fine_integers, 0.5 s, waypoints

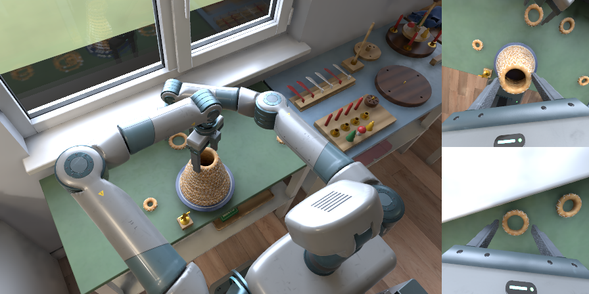R 752 -12 42, 0 0 -100, -43 -90 0, 92. L 511 1 220, 0 0 -100, 43 -90 0, 90. Base. Camera 31 286 1131, 45 -32 -83, -53 -85 4
75220,-1181,4220,-30629,6847,32,9182,51088,64,22035,-30634,-6884,23,9026,0,0,0

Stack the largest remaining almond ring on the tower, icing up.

75326,-1237,1650,-30633,6849,36,8662,51105,-14,21645,-30641,-6883,30,8761,2,-12,-3
